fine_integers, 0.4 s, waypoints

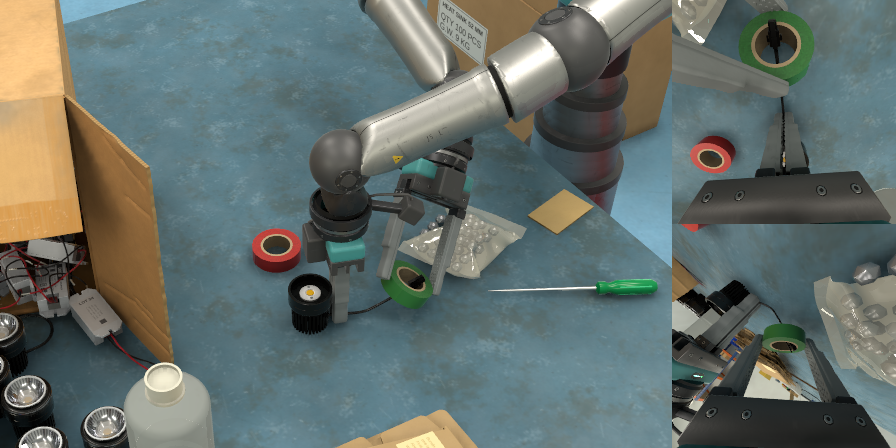R 467 210 48, 61 49 -63, -79 35 -49, 60. L 551 183 14, 0 1 -100, 33 95 1, 2. Camera 1058 961 1000, -40 -62 -67, -85 53 2
46702,20975,4765,-14178,17459,-69,6045,55110,18322,1375,-5193,-30966,-92,244

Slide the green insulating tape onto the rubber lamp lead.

47199,20797,4543,-13366,18180,206,5068,55106,18323,1380,-5195,-30963,-92,0
